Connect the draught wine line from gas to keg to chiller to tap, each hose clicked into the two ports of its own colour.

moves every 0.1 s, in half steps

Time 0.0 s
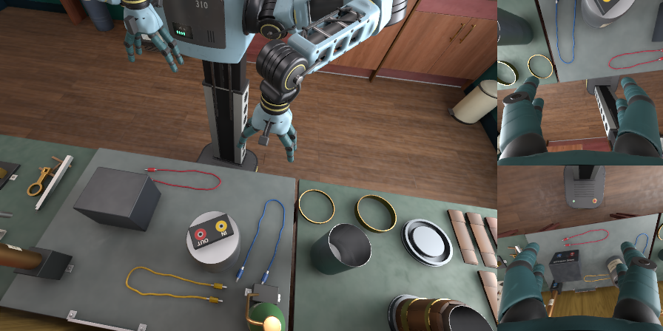C559 R439595393500600500595500470112t519434631i519566631m481566631r481434631e366554410 L517613333500600500405500530112t519566631i519434631m481434631r481566631e573550385

R498500502t500501500i500499500m500499500r500501500 L498498502t500499500i500501500m500501500r500499500
Rt500512500i500488500m500488500r500512500 L499500504t500488500i500512500m500512500r500488500
R499502504 L499502504
R499502504t500511500i500489500m500489500r500511500 Lt500489500i500511500m500511500r500489500
Rt500510499i500490499m500490499r500510499 Lt500489500i500511500m500511500r500489500
Rt500511500i500490500m500490500r500510500 Lt500489500i500511500m500511500r500489500
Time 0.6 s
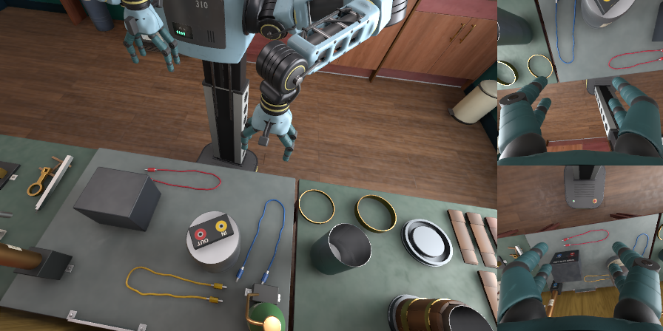C559 R439596393500600500595500470088t519448631i519552632m481552632r481448632e366554410 L517614333500600500405500530089t519552631i519447631m481447631r481553631e573551384

R498500502t500511500i500489500m500489500r500511500 Lt500489500i500511500m500511500r500489500
Rt500512500i500489500m500489500r500511500 Lt500489500i500511500m500511500r500489500
Rt500512500i500489500m500489500r500511500 Lt500489500i500511500m500511500r500489500
Rt500512500i500489500m500489500r500511500 Lt500489500i500511500m500511500r500489500
Rt500512500i500489500m500489500r500511500 Lt500488500i500511500m500511500r500489500
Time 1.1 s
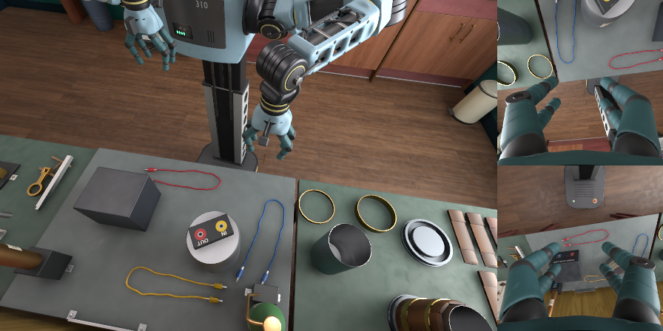C559 R439596393500600500595500470055t519466631i519537631m481537631r481463631e366554410 L517614333500600500405500530055t519535631i519463632m481463632r481537632e573551384

R497500505t500505500i500488500m500488500r500512500 L499498504t500495500i500512500m500512500r500488500
R497500507t500505500i500495500m500495500r500505500 Lt500494500i500505500m500505500r500495500
Ri500494500m500494500r500506500 Li500506500m500506500r500494500
Rt500505499i500494499m500494499r500506499 L497498505t500494499i500506499m500506499r500494499
Rt500511497i500485496m500485496r500515496 Lt500489497i500516496m500516496r500484496
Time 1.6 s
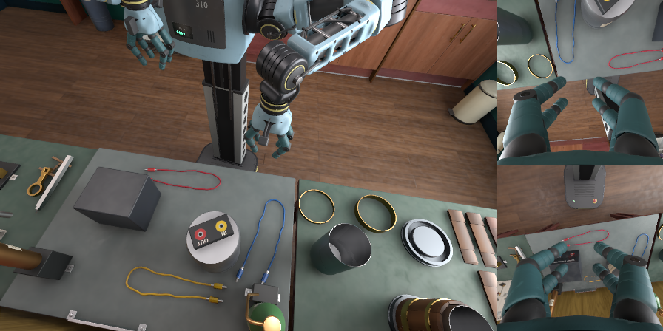C559 R439596393500600500595500470037t519474631i519527632m481527632r481473632e366555410 L517614333500600500405500530037t519526632i519472632m481472632r481527632e573551385

Rt500501500i500499500m500499500r500501500 L499498504t500500499i500501500m500501500r500499500
Rt500497500 Lt500503500
Rt500494501
L506496501t500502501
Ri500501500m500501500r500499500 L523490494496500499500i500499500m500499500r500501500
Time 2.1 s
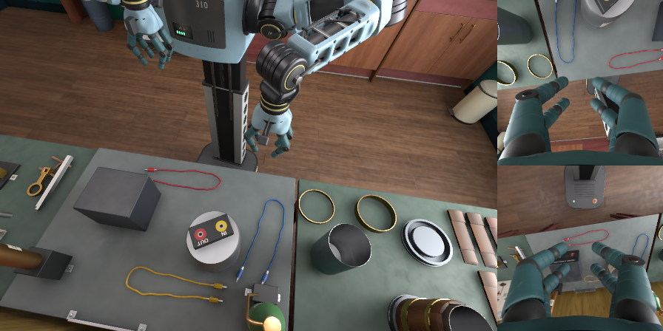C559 R439596394500600500595500470034t519475631i519525631m481525631r481475631e366555410 L517614333500600500405500530033t519525631i519475631m481475631r481525631e573551385

L546484484494500499500e518508519
L573480477491502497500e528516532
L599478472489504498500e536526540
L617480473489506498500e543542545
L624486478492508499500e542554543
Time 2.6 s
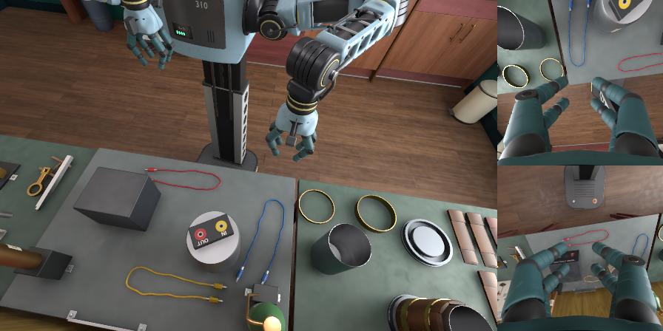C559 R439596394500600500595500470034t519475631i519525631m481525631r481475631e366555410 L532610328500600495405502531033t519525631i519475631m481475631r481525631e580556391

L623500482494514501500e539570538
L611516486498522502500e531580527
L589530488500530502500e520588511
L561540487505540503500e511594496
L530546485504548501500e495598474
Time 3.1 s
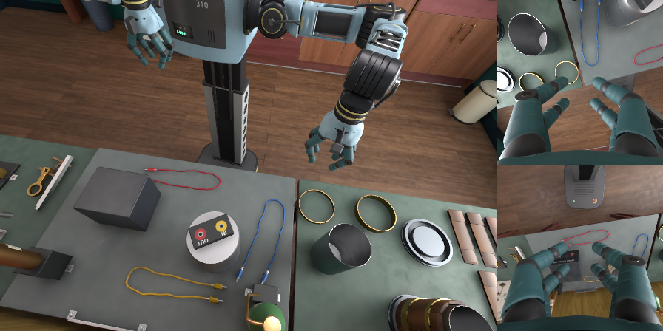C559 R439596394500600500595500470034t519475631i519525631m481525631r481475631e366555410 L553613324496600493411499545033t519525631i519475631m481475631r481525631e586572396

L502544479506554501500e482588458
L479536475506556497500e473574450
L462524470505558495500e462558438
L452512468503556491500e458544436
L452502470501550492500e459528440
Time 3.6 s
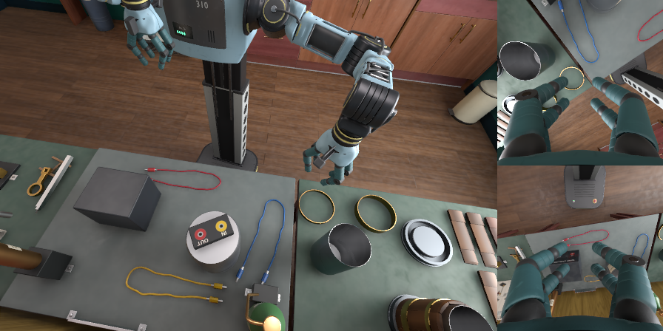C559 R439596393500600500595500470034t519475631i519525631m481525631r481475631e366555410 L550620318495600499434497575033t519525631i519475631m481475631r481525631e581587387

L457494475501540492500e465514451
R499498504 L469492483501530492500
L480492491
L489494498
L494496501498504500500
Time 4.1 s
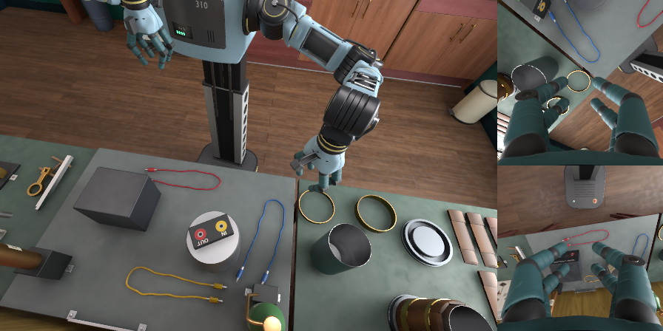C559 R439596394500600500595500470034t519475631i519525631m481525631r481475631e366554410 L544619315500600500450500587033t519525631i519475631m481475631r481525631e576588380

hold
hold
hold
B502500499
B508499493
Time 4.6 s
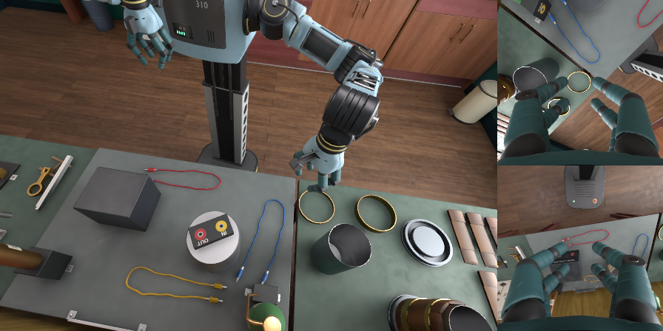C559 R439596393500600500595500470034t519475631i519525631m481525631r481475631e366554410 L544619314499600500451500587033t519525631i519475631m481475631r481525631e576588380

B519499485
B530498476
B538496469
B544495464
B548495461
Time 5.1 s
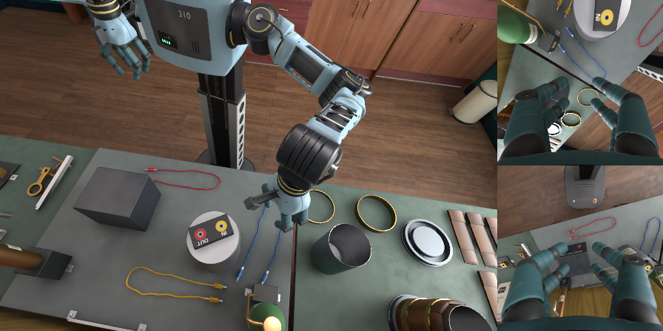C559 R424596379500600500592500460034t519475631i519525631m481525631r481475631e355555405 L519619289499600500461500592033t519525631i519475631m481475631r481525631e561589355

B549495460
B547496461
B543496465
B536497471
B526498479
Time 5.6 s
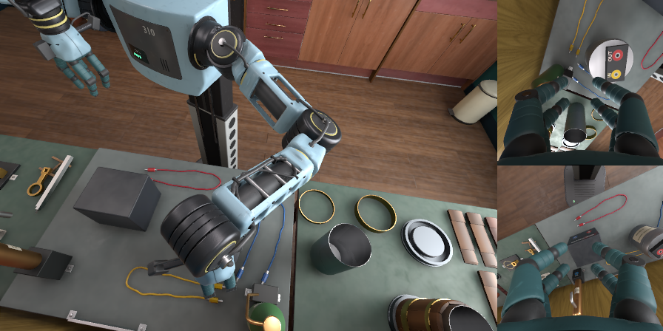C559 R404596364500600500586500448034t519475631i519525631m481525631r481475631e339554399 L487620262500600500474500596033t519525631i519475631m481475631r481525631e536588321

B515499487
hold
hold
hold
hold
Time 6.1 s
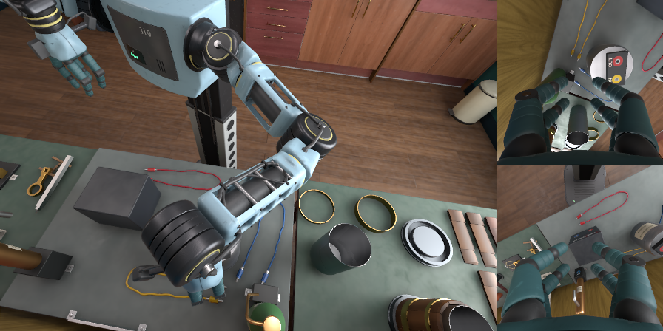C559 R404595365500600500585500447034t519475631i519525631m481525631r481475631e336554399 L485619262499600500475500597033t519525631i519475631m481475631r481525631e532588317

hold
hold
hold
hold
hold
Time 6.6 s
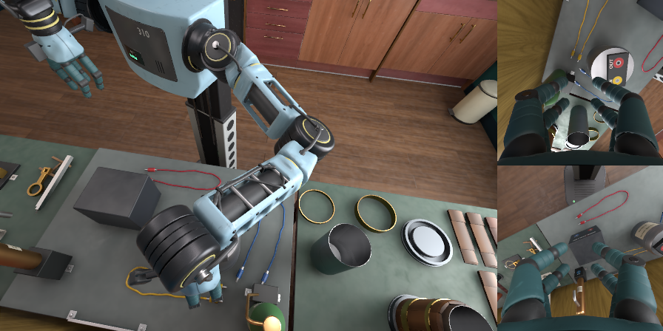C559 R403596364500600500585500447034t519475631i519525631m481525631r481475631e336554399 L484619261499600500475500597033t519525631i519475631m481475631r481525631e532588316

hold
hold
hold
R498502502 L498500502
R501510504e500512500 L501510504e498512498
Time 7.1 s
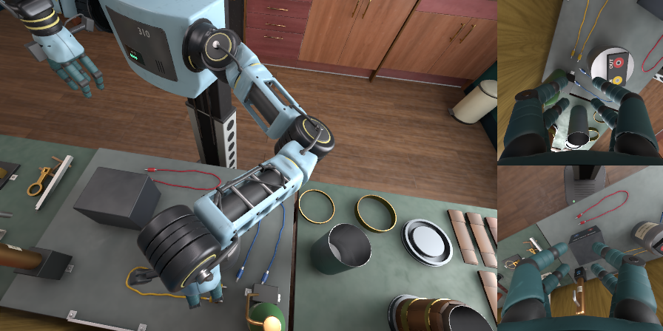C559 R403596364500600500585500447034t519475631i519525631m481525631r481475631e336555399 L484619261499600500475500597033t519525631i519475631m481475631r481525631e532588316

R501526506e500528500 L501526504e498528498
R501546504e500546500 L501544504e498546498
R498560502e498560498 L499560504e498558500
R498566502e498562498 L498566502e500560500
R498564502e498560498 L499562504e500558500
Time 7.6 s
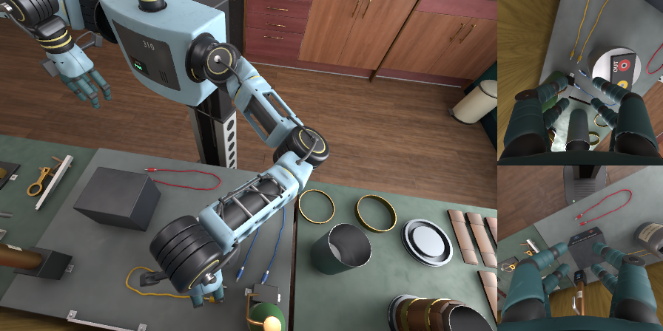C559 R403606364500600500585500447034t519475631i519525631m481525631r481475631e336563399 L484630261499600500475500597033t519525631i519475631m481475631r481525631e532597316

R499556504e500556500 L501554504e498554498
R499554504e500556500 L501552504e498556498
R501550504e500554500 L499550504e495556497
R501542504e502550500 L499542504e495554495
R498526502e502536500 Le495540495
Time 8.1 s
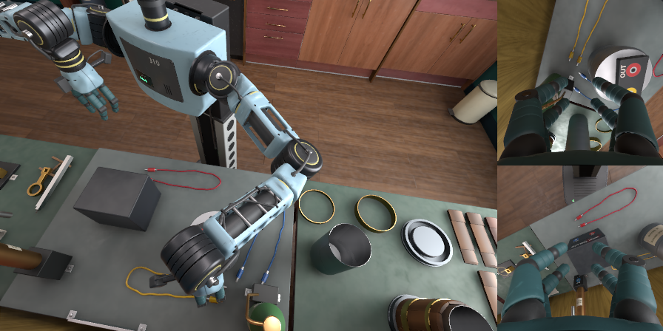C559 R403617364500600500585500447034t519475631i519525631m481525631r481475631e336574399 L484640261499600500475500597033t519525631i519475631m481475631r481525631e532608316

hold
R499504504
hold
hold
hold
hold
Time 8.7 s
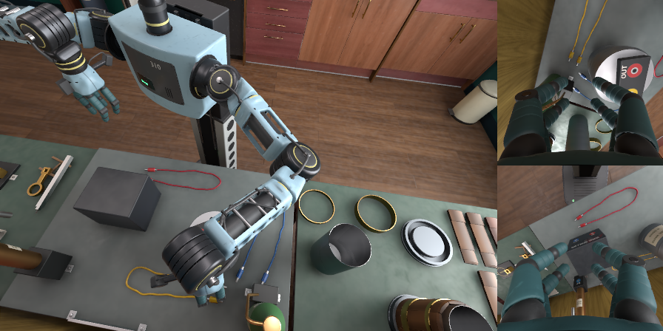C559 R403617364500600500585500447034t519475631i519525631m481525631r481475631e336576399 L484641261499600500475500597033t519525631i519475631m481475631r481525631e532610316

L489534484
L478570469
L470600459500504500500
L468612459498508500500
L469618461498520500500
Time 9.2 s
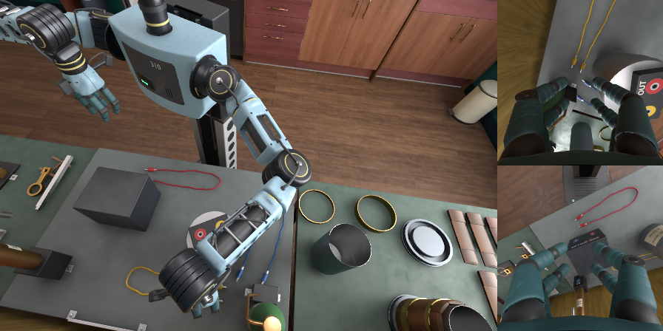C559 R403617364500600500585500447034t519475631i519525631m481525631r481475631e336576399 L481652256499600501476499597033t519525631i519475631m481475631r481525631e527615314

L471620465498532502500
L477622474498540502500
L483624483496544503500
L490626500496544503500
L498620511496542503500
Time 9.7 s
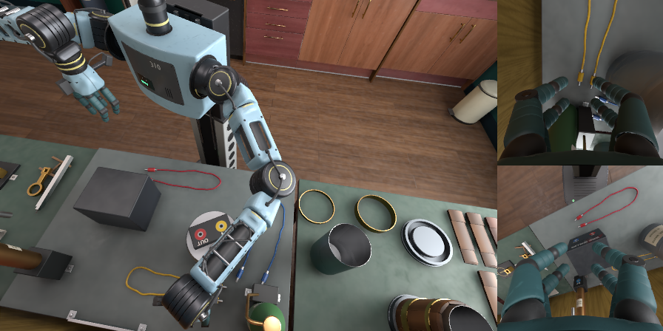C559 R403618364500600500585500447034t519475631i519525631m481525631r481475631e336576399 L476679249498600501501499600033t519525631i519475631m481475631r481525631e520623313

L501588516498532502500
L502548512
hold
hold
hold
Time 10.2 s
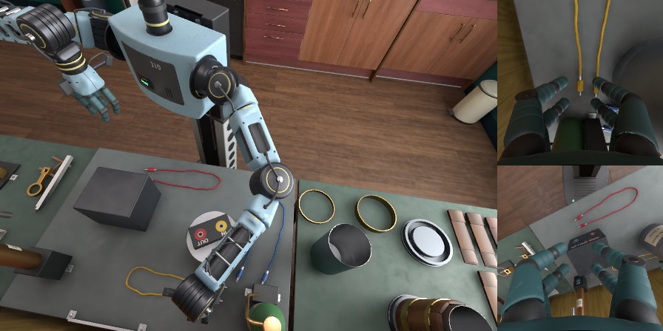C559 R403618364500600500585500447034t519475631i519525631m481525631r481475631e336576399 L476690251497600501515500599033t519525631i519475631m481475631r481525631e520627314

hold
L496528503t500497499i500505499m500505499r500495499
L494556503498500498500t500490497i500515495m500515495r500485495
L494580503497500496500t500496499i500507498m500507498r500493498
L494584503t500490497i500516495m500516495r500484495
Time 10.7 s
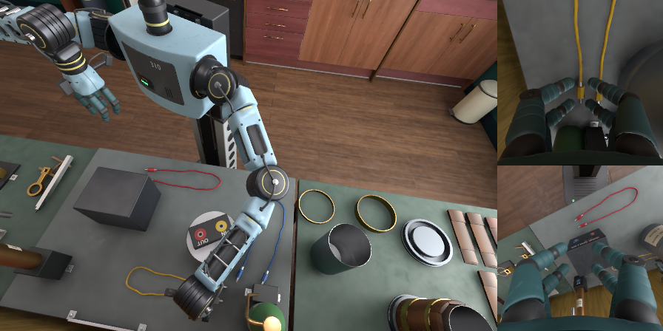C559 R403618364500600500585500447034t519475631i519525631m481525631r481475631e336576399 L475699251498600500515500599018t519518629i519485629m481485629r481515629e518629315

L497574505t500504502i500494503m500494503r500506503
L499554504498498498500t500504502
L501532504i500490503m500490503r500510503
hold
hold
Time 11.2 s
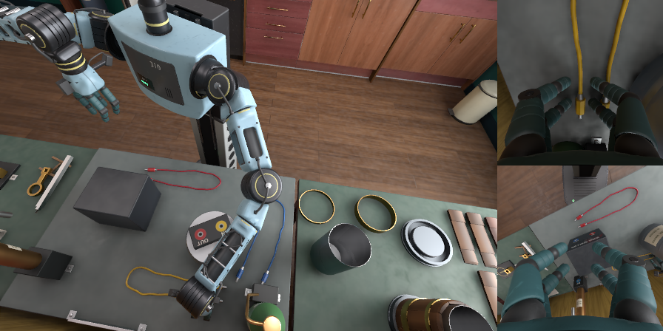C559 R403618364500600500585500447034t519475631i519525631m481525631r481475631e336576399 L475708251499600499515501599026t519522631i519479631m481479631r481521631e514633315

hold
L498498502
Lr500501500
Lt500495500i500505500m500505500r500496500
hold
Lt500495500
Lt500495500i500505500m500505500r500496500
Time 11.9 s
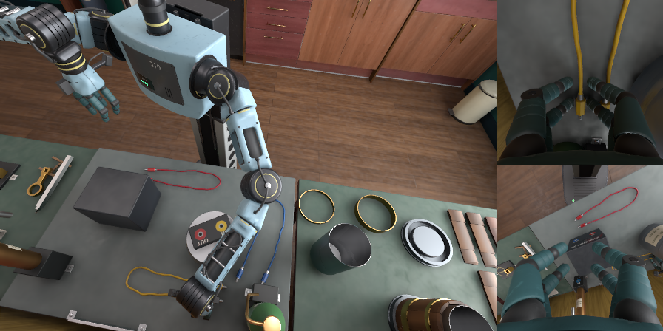C559 R403618364500600500585500447034t519475631i519525631m481525631r481475631e336576399 L475708251499600499514501599017t519517631i519483631m481483631r481518631e514633315

Lt500495500i500505500m500505500r500496500
Lt500495500i500505500m500505500r500496500
Lt500495500i500505500m500502500r500495500
Lt500495500i500505500m500499500r500501500
Lt500495500i500505500r500501500
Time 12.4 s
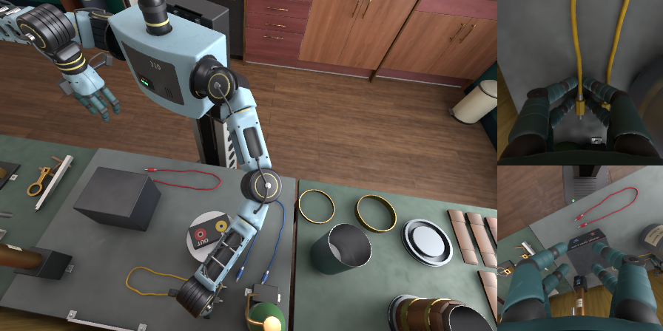C559 R403618364500600500585500447034t519475631i519525631m481525631r481475631e336576399 L475708251499600499514501599004t519510631i519489631m481485632r481516631e514633315

Lt500494500i500505500
Lt500494500i500506500
Lt500493499i500507499
Lt500492496i500511495m500509497r500491497
Lt500481490i500526486m500525489r500475489
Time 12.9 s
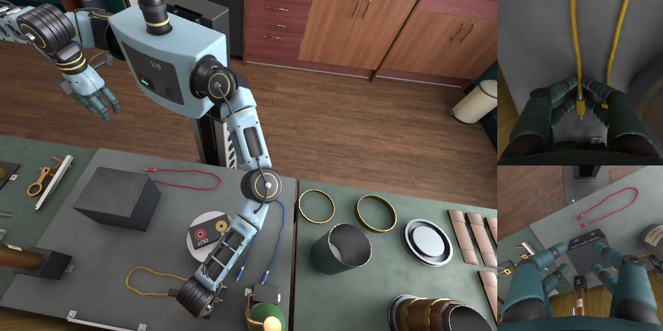C559 R403618364500600500585500447034t519475631i519525631m481525631r481475631e336576399 L475708251499600499514501599003t519509633i519489633m481486631r481515631e514633315

Lt500472482i500538473m500536478r500464478
Lt500470480i500541469m500538474r500462475
L500476502e507486495
L500432502
L500414502
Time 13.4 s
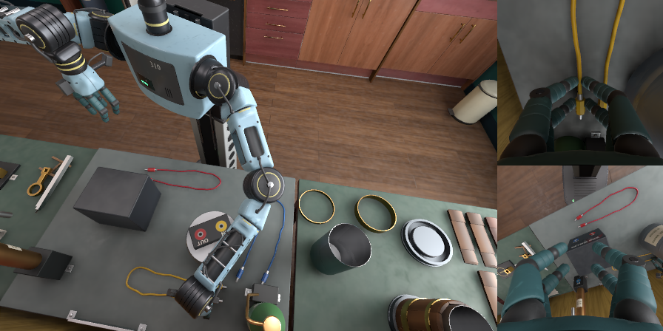C559 R403618364500600500585500447034t519475631i519525631m481525631r481475631e336576399 L475703251499600499514501599002t519509632i519490632m481488631r481513630e515632315

L501432504
hold
L499486504
hold
hold
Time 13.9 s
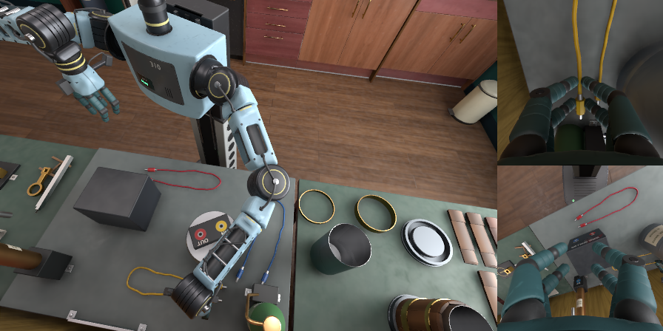C559 R403618364500600500585500447034t519475631i519525631m481525631r481475631e336576399 L475697251499600499514501599002t519508632i519490632m481488631r481513630e518629314

hold
L478458504502500510500
L457420508502498520500
L429396513503496530500
L412392518504496532500
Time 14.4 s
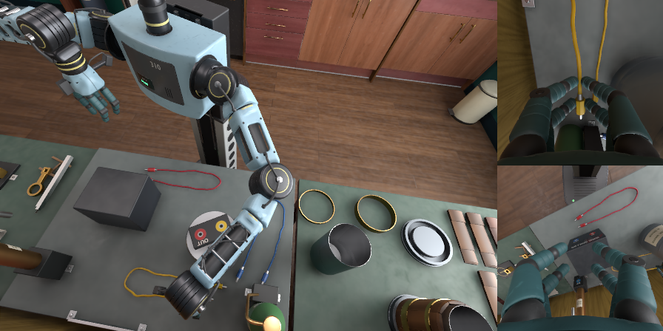C559 R403618364500600500585500447034t519475631i519525631m481525631r481475631e336576399 L467685252488599500513501599002t519508632i519490632m481488631r481513630e519627314

L398396522504496534500
L393398525504496534500
L391400526502494534500
L391402528502494534500
L392402530502496534500e471494485
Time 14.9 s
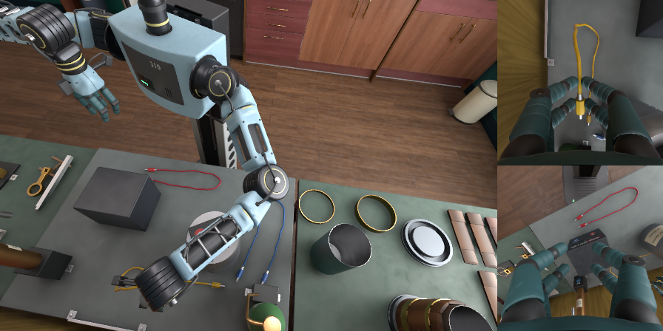C559 R403618364500600500585500447034t519475631i519525631m481525631r481475631e336576399 L445665257466594501509502600002t519508632i519490632m481488631r481513630e516626312

L390402532502496534500
L391402536502496534500
L391404540502496534500
L394404543502496534500
L397404549500496535500
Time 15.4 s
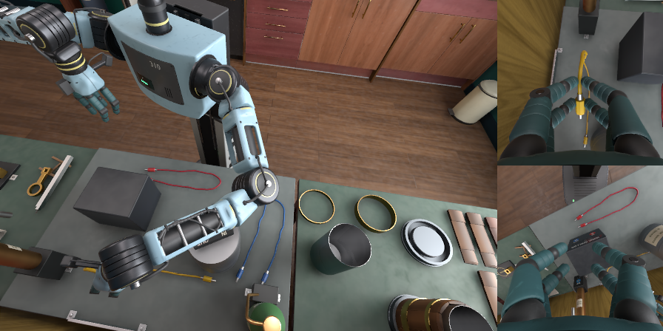C559 R403618364500600500585500447034t519475631i519525631m481525631r481475631e336576399 L423646264445584501506502600002t519508632i519490632m481488631r481513630e510625310

L398406555500496535500
L401406562500494535500
L407408570500494535500
L423410579500496535500
L472422584500496536500
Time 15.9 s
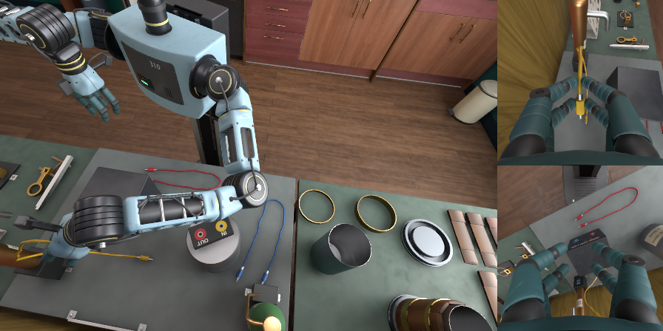C559 R402618364500600500585500447034t519475631i519525631m481525631r481475631e336576399 L404627277428569499501503600002t519508632i519490632m481488631r481513630e503627309

L532440586500496536500e583516532
L590468573500496536500e637514559
L624492557500496535500e668504588
L636510545500498533500e658508610
L634518535497498531500e621538629
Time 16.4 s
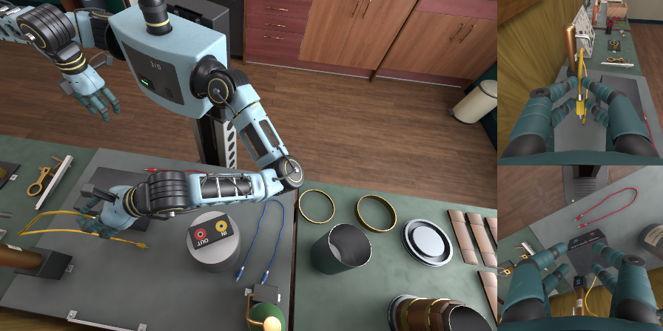C559 R403617364500600500585500447034t519475631i519525631m481525631r481475631e336576399 L423622289413549496497502600002t518508632i519490632m481488631r481513630e528630321

L633526529497498529500e577574645
L640532520497496529500
L649536516497494529500
L655538515497494529500
L655540517495494531500
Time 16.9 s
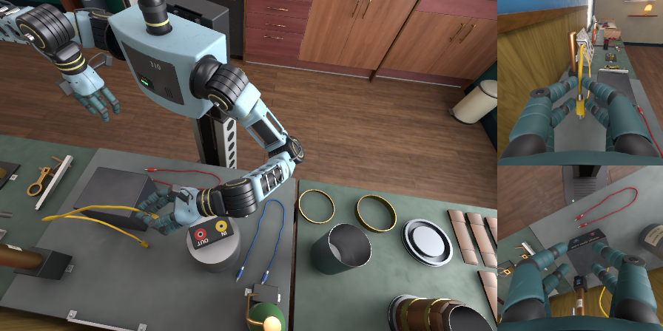C559 R403618364500600500585500447034t519475631i519525631m481525631r481475631e336576399 L451627292404528493494503600002t518509632i519490632m481488631r481513630e537647351

L653542517495494531500
L650542518495496531500
L648544518495496531500
L639552518496496533500
L627562516496496533500
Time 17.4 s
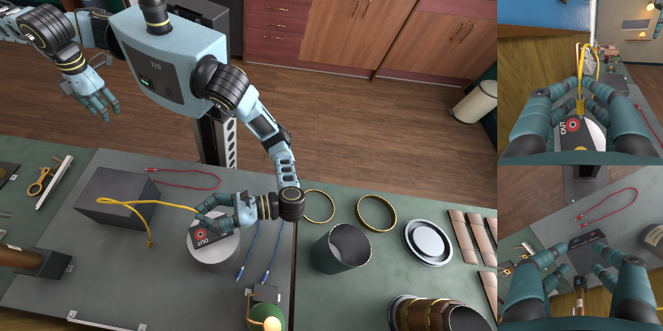C559 R403618364500600500585500447034t519475631i519525631m481525631r481475631e336576399 L480636294401506489489503599002t518509632i519490632m481488631r481513630e531655372

L592552514496498525500
L553534511
hold
hold
hold
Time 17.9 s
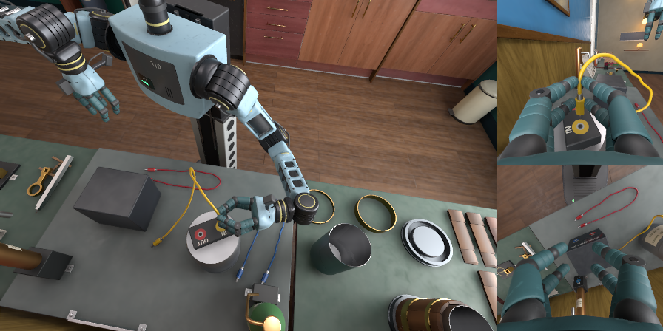C559 R403618364500600500585500447034t519475631i519525631m481525631r481475631e336576399 L489641296401497488488504599002t518508632i519490632m481487631r481513630e528657376

hold
hold
hold
hold
hold
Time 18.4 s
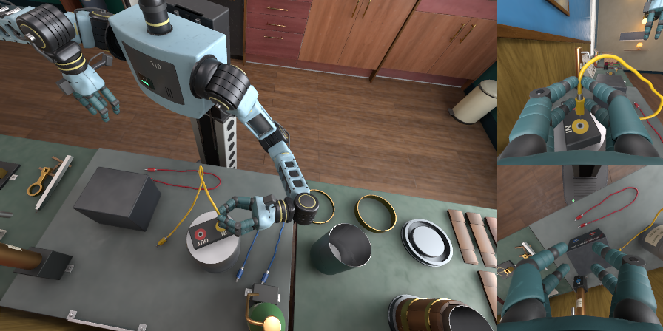C559 R403618364500600500585500447034t519475631i519525631m481525631r481475631e336576399 L489641296401497488488504599002t518508632i519490632m481487631r481513630e528657376

hold
hold
hold
hold
hold
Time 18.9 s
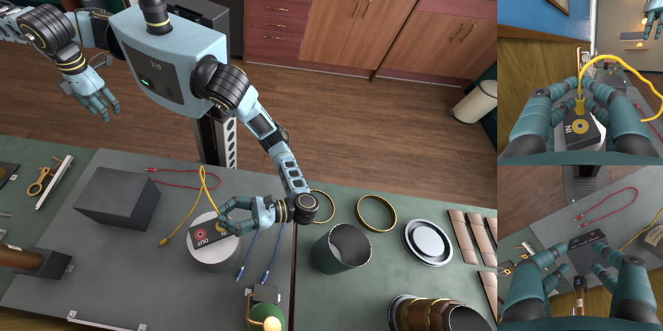C559 R403618364500600500585500447034t519475631i519525631m481525631r481475631e336576399 L489641296401497488488504599002t518508632i519490632m481487631r481513630e528657376

hold
hold
L498510500
L498520500500498502500
L498524500
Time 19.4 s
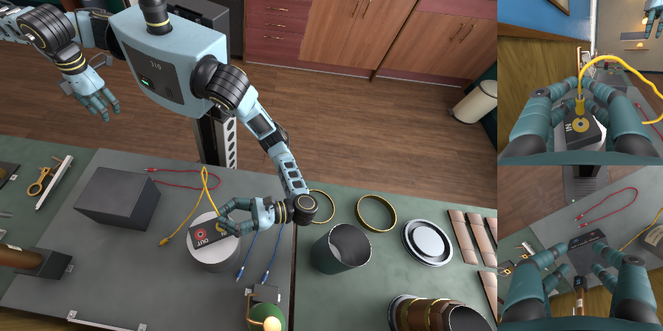C559 R403618364500600500585500447034t519475631i519525631m481525631r481475631e336576399 L489643295401497488488504599002t518508632i519490632m481487631r481513630e528657376

L500524502
L500522502500500500500
L500522502
hold
L498508502
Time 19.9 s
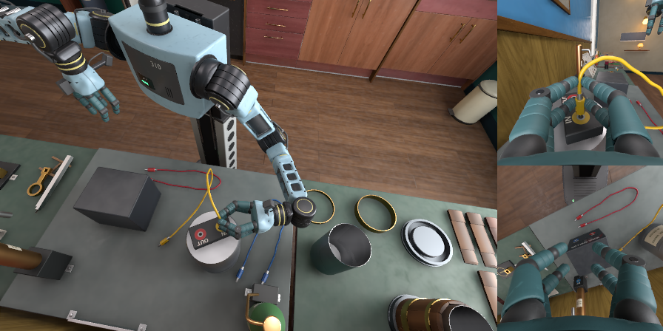C559 R403618364500600500585500447034t519475631i519525631m481525631r481475631e336576399 L489647295401496487487503599002t519508632i519490632m481487631r481513630e527658376

hold
hold
hold
hold
L500508502
L498516502
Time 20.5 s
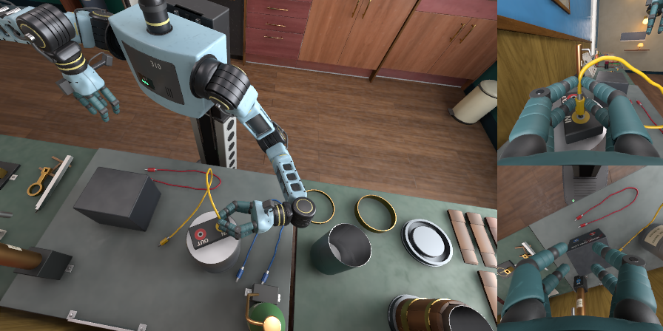C559 R403618364500600500585500447034t519475631i519525631m481525631r481475631e336577399 L489648295401496487487503599002t519508632i519490632m481487631r481513630e527658376

L498520502
L500520502
L500522502
L500524502
hold
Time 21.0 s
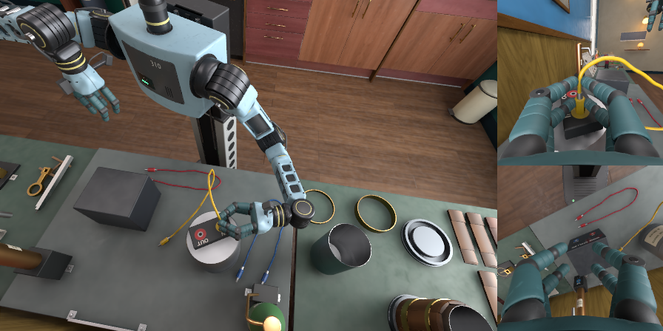C559 R403617365500600500585500447034t519475631i519525631m481525631r481475631e336576399 L489650295401496487487504599002t519508632i519490632m481487631r481513630e526658376

hold
L498504500
L498496500
L498494500
hold
